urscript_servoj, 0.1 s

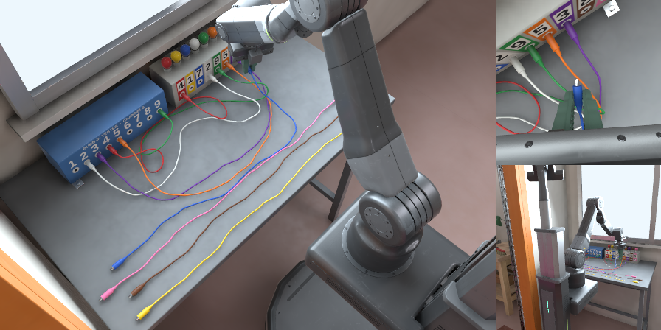R joints 7 46 80 -5 46 22, 625 -146 897, 15 -8 -99, -43 -90 1, 10. Torso joints 443. Base. Camera -32 518 1847, 38 -38 -84, -71 -71 0
servoj([0.1173, 0.7949, 1.3877, -0.0881, 0.8007, 0.3868])
rq_move(231)
set_torso([0.443])
set_base([0.000, 0.000, 0.0000])

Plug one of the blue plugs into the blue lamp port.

servoj([0.0447, 0.8337, 1.3278, -0.0571, 0.8111, 0.2739])
rq_move(254)
set_base([0.000, 0.000, 0.0001])
